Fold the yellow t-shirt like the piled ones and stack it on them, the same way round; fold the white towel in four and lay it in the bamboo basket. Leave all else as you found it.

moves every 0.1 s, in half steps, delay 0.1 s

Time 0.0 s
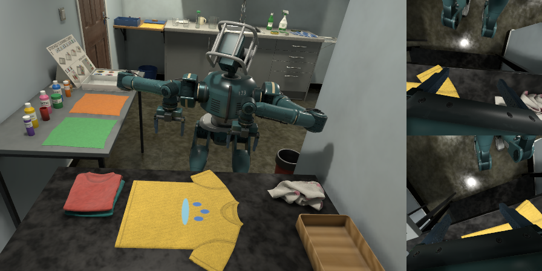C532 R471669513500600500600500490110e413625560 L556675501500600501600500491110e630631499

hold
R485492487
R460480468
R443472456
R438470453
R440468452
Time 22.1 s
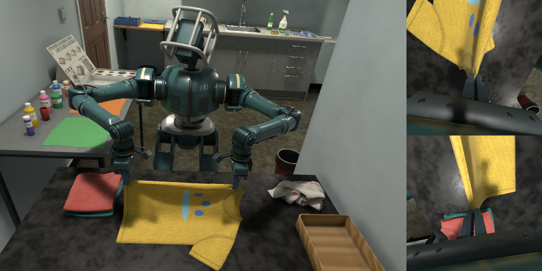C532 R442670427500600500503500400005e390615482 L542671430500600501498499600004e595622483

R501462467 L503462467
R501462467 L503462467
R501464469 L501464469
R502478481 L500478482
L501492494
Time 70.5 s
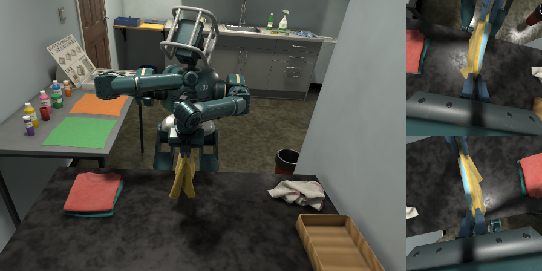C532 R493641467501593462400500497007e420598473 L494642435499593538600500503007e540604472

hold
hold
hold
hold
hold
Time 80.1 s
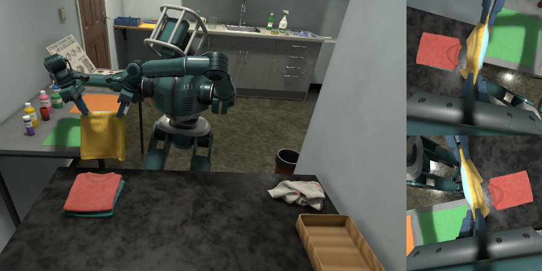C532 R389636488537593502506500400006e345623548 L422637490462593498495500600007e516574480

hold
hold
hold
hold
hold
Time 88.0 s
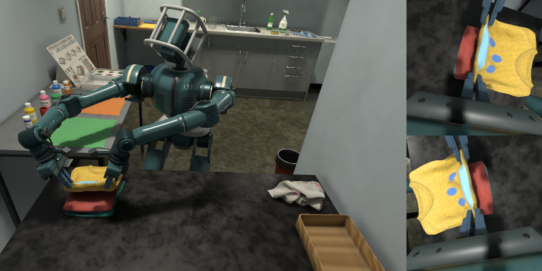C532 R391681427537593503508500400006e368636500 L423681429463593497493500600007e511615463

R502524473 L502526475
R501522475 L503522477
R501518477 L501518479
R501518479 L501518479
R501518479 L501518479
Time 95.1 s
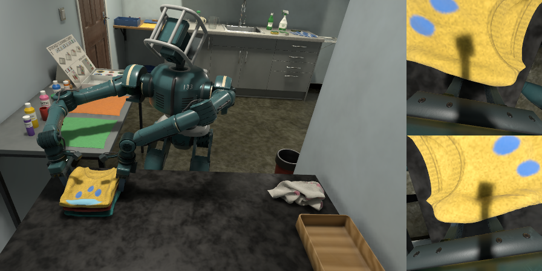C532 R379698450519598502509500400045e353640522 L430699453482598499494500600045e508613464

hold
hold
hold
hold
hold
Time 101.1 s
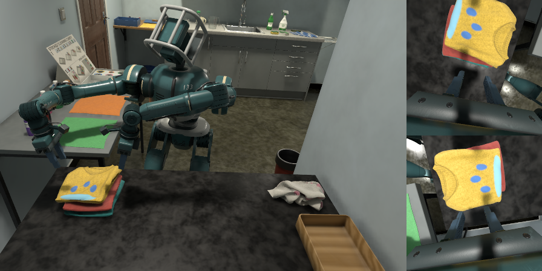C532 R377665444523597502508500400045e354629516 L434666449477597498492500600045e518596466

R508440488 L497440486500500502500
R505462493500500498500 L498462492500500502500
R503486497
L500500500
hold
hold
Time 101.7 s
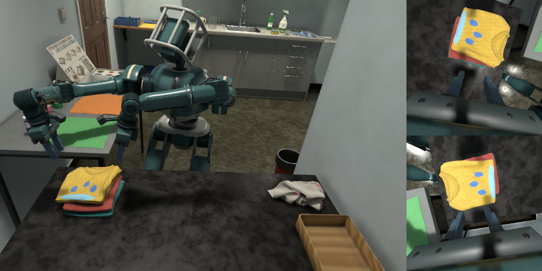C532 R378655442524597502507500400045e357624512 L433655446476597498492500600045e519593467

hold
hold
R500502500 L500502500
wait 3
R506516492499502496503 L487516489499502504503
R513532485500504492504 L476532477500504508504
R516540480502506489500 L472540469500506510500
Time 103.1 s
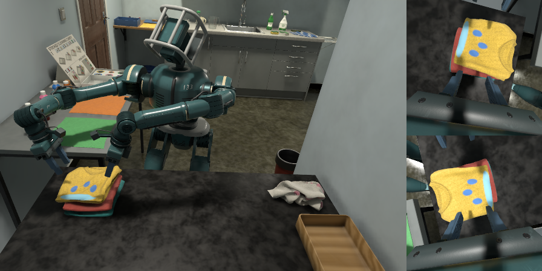C532 R384668436536593500500500400053e359631509 L424669437464593500499500600053e513607464

R518538481500504490500 L473536471500506510500
R516538482502506489500 L475538473498504511500
R513534487 L479534480498504509500
R508532492499504496503 L485532489499504504503
R505530495 L490530492500502502500
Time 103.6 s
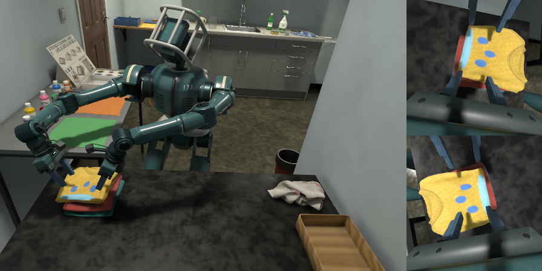C532 R388677432543590499497501400053e361635507 L418678431457590501504500600053e509616463

R503530495500502498500 L490532494500502502500
R507530494500502498500 L492530492
R507532496500502498500 L492530492500502502500
R505532495499502496500 L490532494500502502500
R505530495 L490530494498502502500
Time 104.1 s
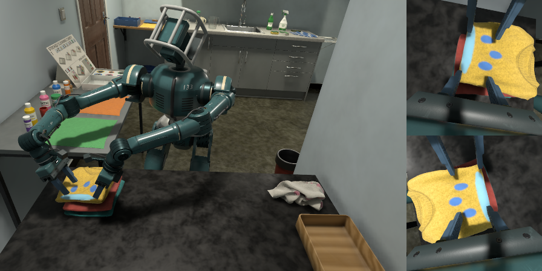C532 R389685431544590498495500400056e362639507 L416686430456590503506500600056e505623464

R503518497500502498500 L495518495
L500506498500500502497
R500500500500502500497 L500500500500500500509
R500500500500500500496 L500500500500500500500
R500500500
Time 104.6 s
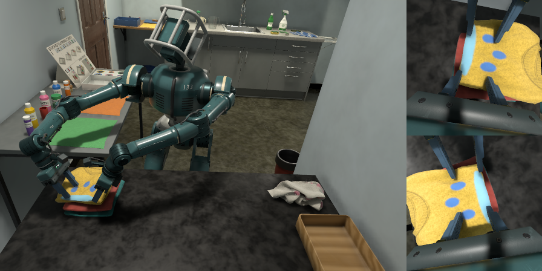C532 R390688430546589497493500400052e362641507 L415689429455589503506500600055e504626465

R500500500500500500503
hold
hold
hold
R500504500 L500506500
R500510500 L500510500
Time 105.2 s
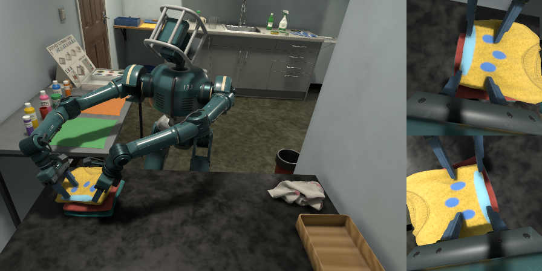C532 R390689431546589497494500400055e362641507 L415689429455589503506500600055e504626465

R500514500 L500514500
R500514500 L500512500
R500514500 L500514500
R500514500 L500516500
L500516500
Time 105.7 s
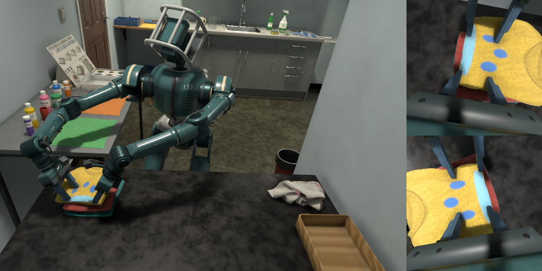C532 R390691431546589497494499400055e363642507 L415691429454589503506500600055e503627465

R500512500
hold
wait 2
R500510500502500502490 L500514500500500498490
R500510500502500502490 L500514500500500498490
R500510500500500500490 L500514500500500498490
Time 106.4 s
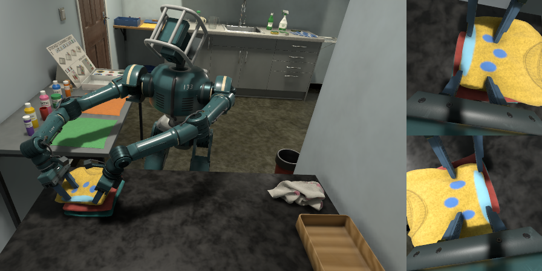C532 R390691431545589498494500400046e363642507 L415691429454589503507500600046e503628465

R500510498500500500490 L501512496500500498490
hold
R498510498500500500497 L501512496500498498497
R498510500
R498510500500500500490 L501512496498500498490
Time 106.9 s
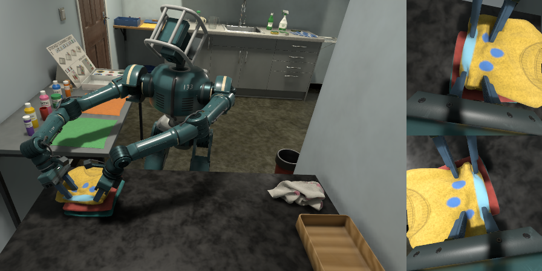C532 R390691430546589497494500400035e363642507 L415691429454589503506499600035e503628465

hold
L502512498500500498497
hold
R498510500502500502490 L501512496500500500490
R498510500502500502490 L501512496500500500490
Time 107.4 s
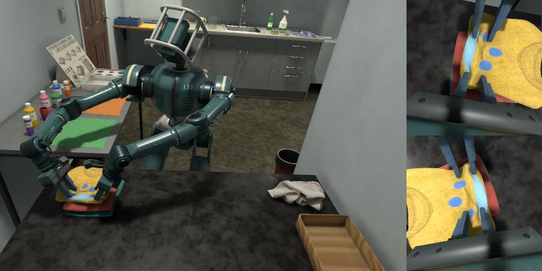C532 R390691430546589497494499400022e363642507 L415691429454589503506500600021e503628465

R498510500500500502491 L502512498500500498491
R498510500500500502492 L502512498500500498491
R498510500502500500493 L500514500500500498495
R498510500502502500495 L500514498500500498495
hold
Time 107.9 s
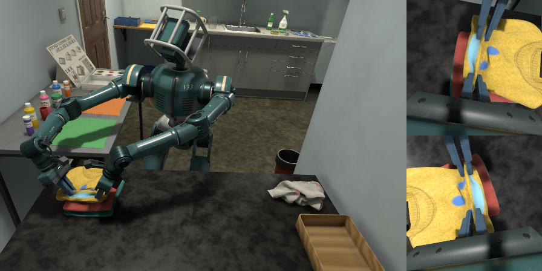C532 R390691430546589497494500400006e363642507 L415691429454589503506500600008e503628465

hold
hold
hold
R498510500502500502490
hold
hold
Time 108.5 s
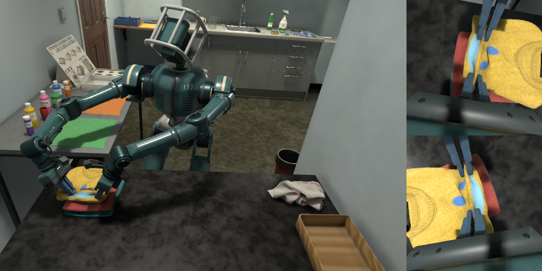C532 R390691431546589497494500400005e363642507 L415691429454589503506500600008e503628465

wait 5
R498504500 L502506500
R497496503 L502500502
R497490503 L502494502
R497486503 L500488502
R498484502 L500484502
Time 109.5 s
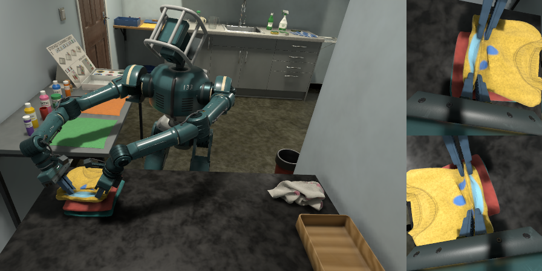C532 R390689431545589497494500400005e362641507 L415690429455589503507500600007e504626465

R499482504 L501482504
R504472516 L505472513e515470494
R508460527 L508460527e527454492
R508454533 L511454532
R508454533 L510456535
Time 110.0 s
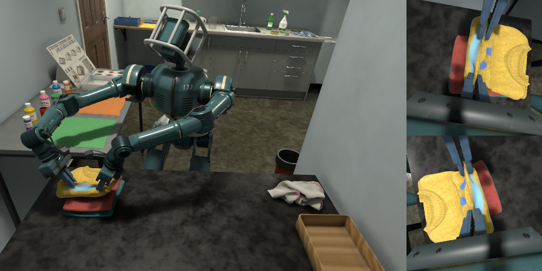C532 R391682435545589497493500400005e360639510 L416682433455589503506500600007e507620464

R510456533 L509454531
R510456533 L510454533
R508454533 L510454533
R508454533 L510456533
R510456533 L510454533
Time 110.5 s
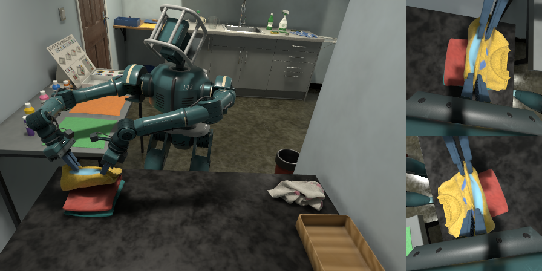C532 R393668444545589497493500400005e354634518 L419669442455589502506500600007e515608463

R510456533 L510456533
R509458531 L509458529
R508460527 L510460526
R510462524 L510460524
R510460524 L510460526
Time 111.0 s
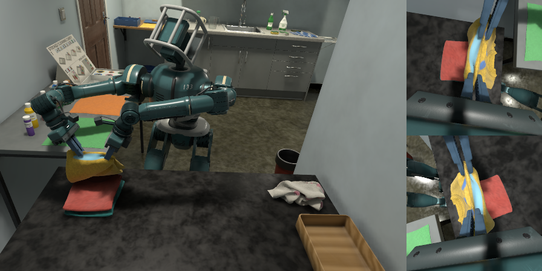C532 R396657452545589497493500400005e352631522 L421658450455589503506500600007e519599464

R510462524 L510460526
R510462526 L512462526
R510462524 L510462524
R508460525 L510460524
R510462526 L510460524
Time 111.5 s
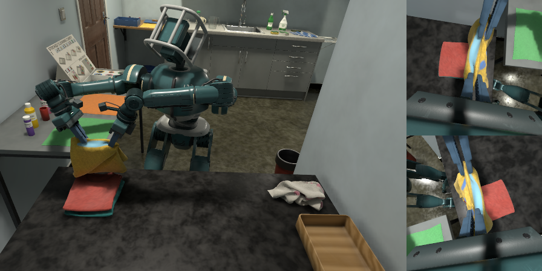C532 R398647458546589497493500400005e350628524 L424647457455589503506500600007e523593466

R510462524 L512462524
R510460524 L510462526
R510462524 L510462524
R511466520 L511466520502502500500
R512472516500502500500 L513470513
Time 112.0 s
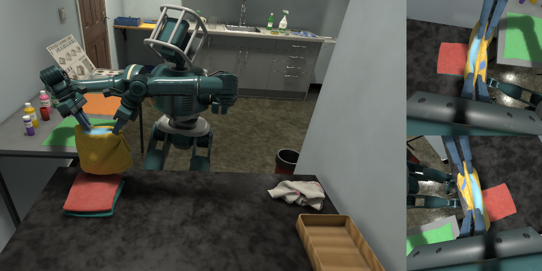C532 R401638464546589497493500400005e350625526 L426638462455589503506500600007e526588468

R513472511e500484502 L512472509500504500500
R513472511500504500500 L512472509
R511472512 L512472509500504500500
R511476512 L512474509e512486508
R508484508500502500500 L510484506e508488506
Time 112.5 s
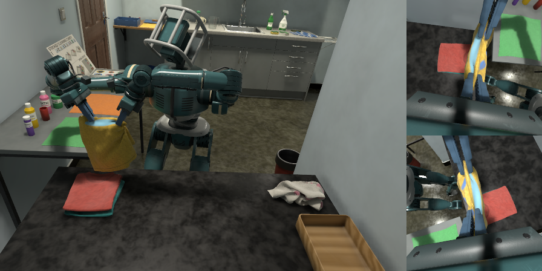C532 R404630467546589496491500400005e350621525 L430630465455589504509500600007e530584470

R503494503
hold
hold
hold
hold
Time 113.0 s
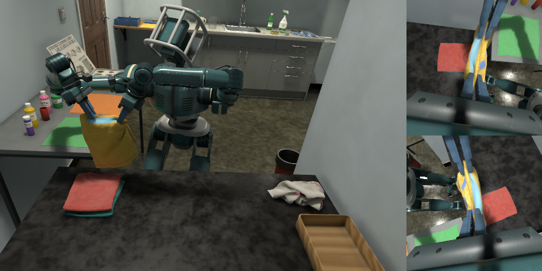C532 R405629468546589495490500400005e350621525 L430629465455589504510500600007e530583471

hold
hold
hold
hold
hold
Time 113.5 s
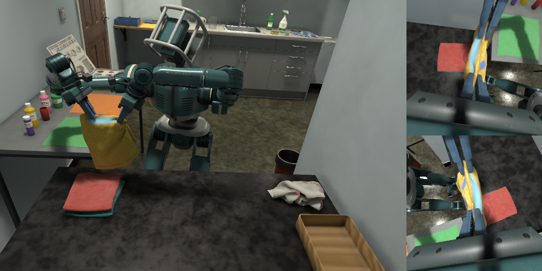C532 R405629468546589495490500400005e350621525 L430630465455589504509500600007e530583471

hold
hold
hold
hold
hold
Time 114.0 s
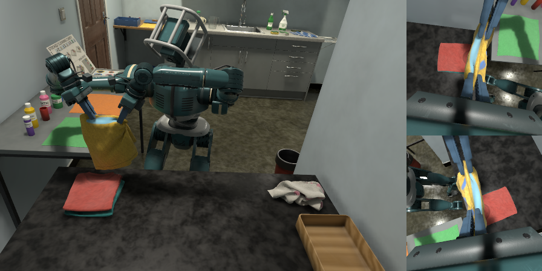C532 R405629468546589495490500400005e350621525 L430630465455589504510500600007e530583471

hold
hold
hold
R504500501500506502500 L503500495500506500500
R509502502500510500500 L508502492500512500500
R513504501500514500500 L511504487500514500500
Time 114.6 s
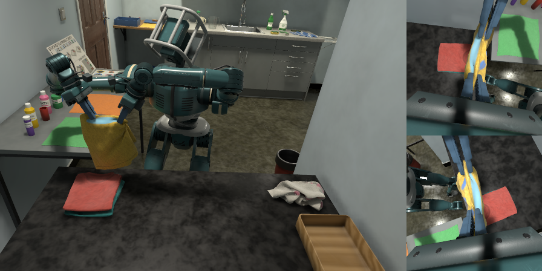C532 R405629468545589495489500401005e350621525 L430630465455589505511500599007e530584470

R515504501502516500500 L513502487500516500500
R517504502502520500500 L513502487500520500500
R519504502500522500500 L515504484500522500500
R521504503500524500500 L516506482500524500500
R523504503500524500500 L516504482500524500500
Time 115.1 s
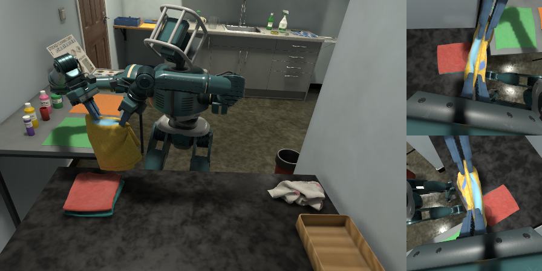C532 R410630468544589487471500404005e349621527 L434631461457589513529500596007e532590467

R525506502500526500500 L518504481500526500500
R525506502500528500500 L518506480500526500500
R527506502500528500500 L517506478500528500500
R531506501500528500500 L517506478500530498500
R531508503500530500500 L518506480500532498500
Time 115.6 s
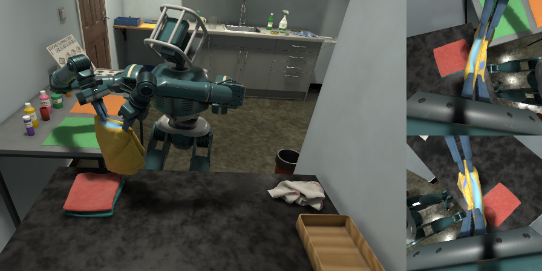C532 R416631469540589478451500413005e349620527 L438632456460589522549500587007e532595464

R533508503500532500500 L518506480500532500500
R533506501500532500500 L518506480500532500500
R535506500500532500500 L517506478500532500500
R535508500500532500500 L515506478498532500500
R535508500500532500500 L514506480498532500500
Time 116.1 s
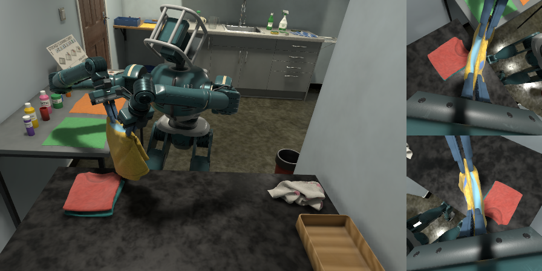C532 R426633469531589466427500432005e352618521 L443634450469589534574500568007e526600463

R534506498502532500500 L514506482500530500500
R536506498502532500500 L514506482500530498500
R536506498500532500500e525474464 L514506480500530498500
R534506498500530500500 L512506483500530500500
R534506496500530500500 L513506485500530500500
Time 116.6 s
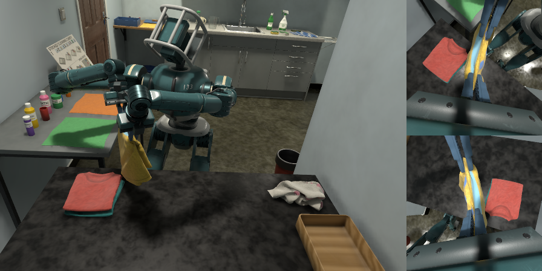C532 R436635468520589459410500456005e359612511 L447636445480589541589499545007e519603463

R534508496500528500500 L511506485498530500500
R532506497500526500500 L511506485498528500500
R530506497502526500500 L509504488500526498500
R528504496502524500500 L510504490500522498500
R525504494500522500500 L508504490500522500500
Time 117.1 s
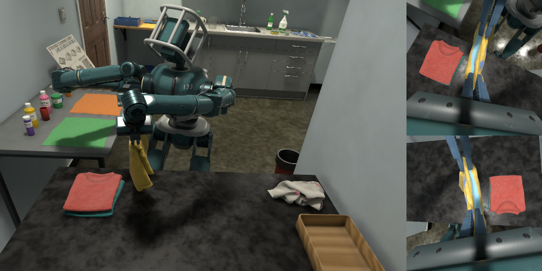C532 R444636467511589456403500477005e367608503 L450637442490589545597500523007e511604465

R523504495500520500500 L508506492500520500500e474492512
R522504497500520500500 L506504492500518500500e473484516
R520502498500516500500 L506502492498516500500e475482516
R516502496500512500500 L505502495498514500500e477486516
R510502498502508500500
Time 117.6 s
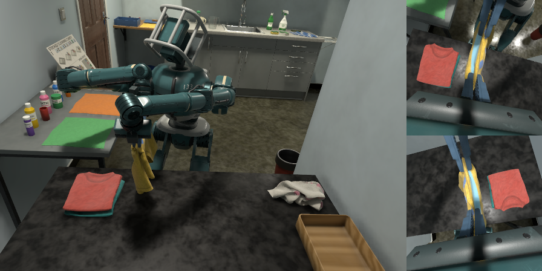C532 R450637465502589454400500494005e375604496 L452638440498589546600500506007e504602468

L500498498
hold
hold
hold
hold
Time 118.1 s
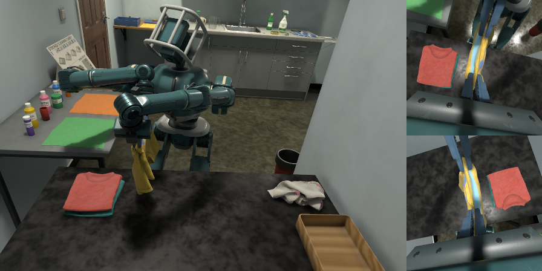C532 R451638465501589455400500498005e377604495 L452638440499589545600500502007e502601470

hold
hold
hold
hold
R490500500500500508500 L492500500500500508500
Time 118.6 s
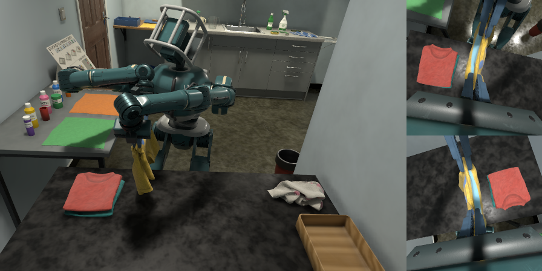C532 R451638465501589455400500498005e377604495 L452638440499589545600500503007e503601470

R482500500500500516500e508470506 L484500500500500516500
R478500501499500523500e509458510 L479498499499500523500
R478500501499500523500e512462508 L479498499499500523500
R477502499501500522500e512466508 L479500497499500523500
R477500499501502520500e513460511 L477500497499502523500
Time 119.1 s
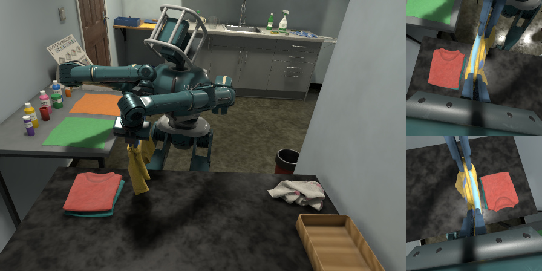C532 R446638465487588454401484497005e379595496 L447638440485588545599515503007e509600467

R478500501499502521500e514456515 L477500499499502523500
R478500501499500523500e516456515 L479498499499500521500
R480500501501500522500e518456516 L479498499499500521500
R479498499501500520500e520460516 L479498499499500523500
R478498501499500521500e519470510 L477498499499500523500
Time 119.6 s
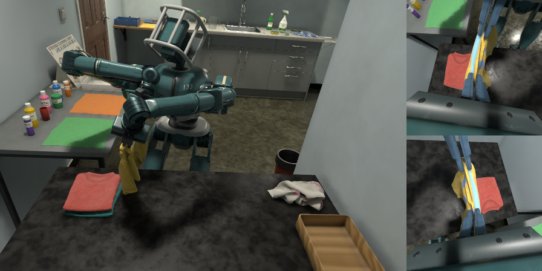C532 R441638465472584454406467497005e382586500 L442638439470584544595532502007e514601465

R480500501499500521500e520470508 L481500498501500520500
R492512500501500514500e524472507 L491512498501500512500
R504524501e522488497 L506524499
R511530502e516502488 L512530499
R511530502 L512530499
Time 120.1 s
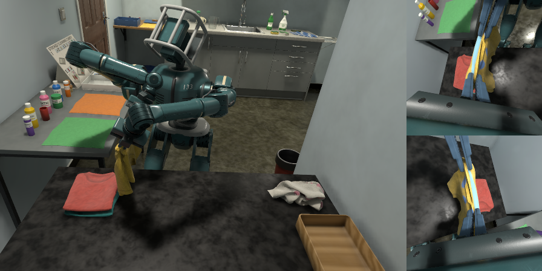C532 R439641465461580454411455497005e388580501 L439642440459580545589545502007e520604463

R511530502 L512530499
R511528502 L512528499
R508518500 L508516498
hold
R500500502 L500500500
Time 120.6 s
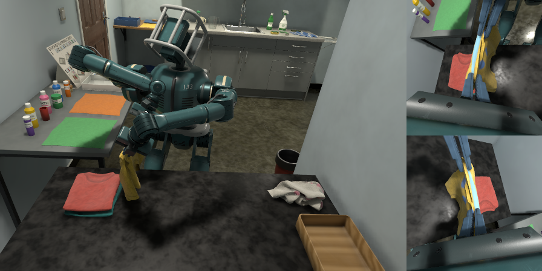C532 R441647465461580454411455497005e391582497 L442648440459580545589545502007e524606461

hold
hold
hold
hold
hold
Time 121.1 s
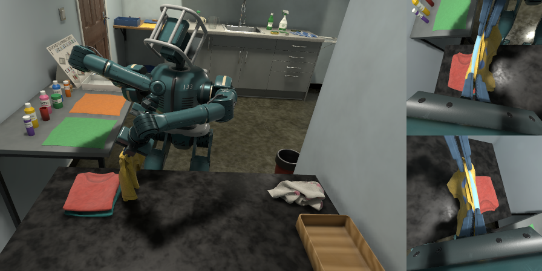C532 R441647465461580454411455497005e391582498 L442648440459580545589545502007e524606461

hold
hold
hold
hold
hold
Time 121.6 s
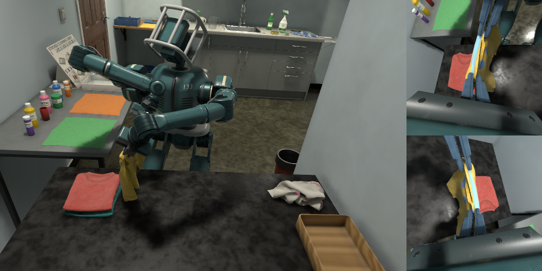C532 R441647465461580454411455497005e391582498 L442648440459580545589545502007e524606461

hold
hold
hold
hold
hold
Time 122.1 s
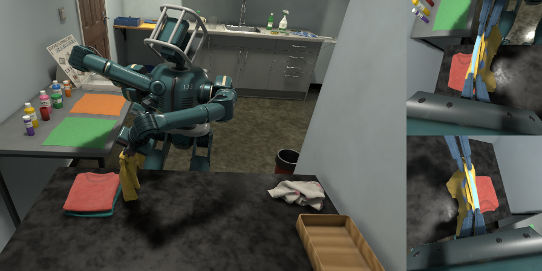C532 R441647465461580454411455497005e391582498 L442648440459580545589545502007e524606461

hold
hold
hold
R509506502 L510506500
R519514502 L520514499
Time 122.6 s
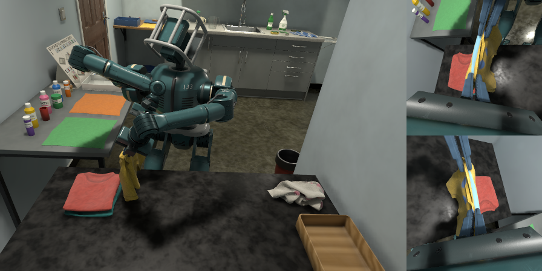C532 R441647465461580454411455497005e391582497 L442648440459580545589545502007e524606461

R525518501 L526518498
R525518501 L524518499
R523516501 L525516501
R523518503 L525518501e526502498
R527526502 L529526500e531504499
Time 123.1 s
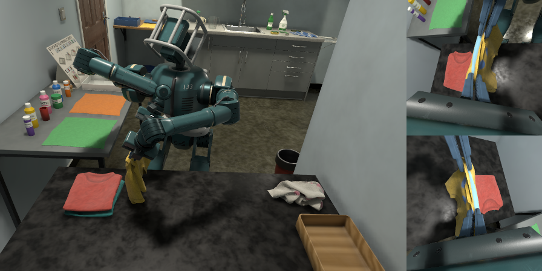C532 R447651465461580454411455497005e397583494 L447652440459580545589545502007e530608460

R531534501 L533534499e534510498
R533538501 L534538498e534512498
R533538503500502500500 L533538499
R533538503 L533536501
R533536503 L535536500
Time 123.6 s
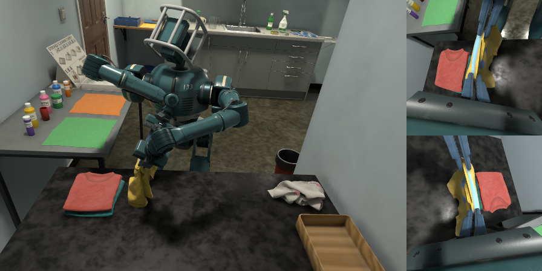C532 R455660465461580454411455498005e407587488 L455660440459580545589545502007e539610460

R535532502500500498500 L537532500500500498500
R535528502501500496500 L536528498499500496500
R537524502501500494500 L537524500499500496500
R537524502501500494500 L537524500499500494500
R537524502501500494500 L539524499501500494500
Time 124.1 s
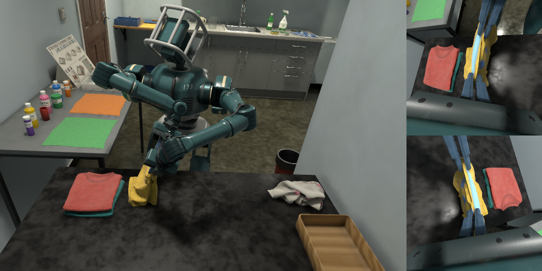C532 R465668465463581454409458498005e418593484 L466669440461581544590543502007e548613460

R537524502501500494500 L537524500501500494500
R537524502501500494500 L539524499501500494500
R537524502501500494500 L539524499499500494500
R537524502501500494500 L537522500499500494500
R535522502 L535522500501500494500e517502504
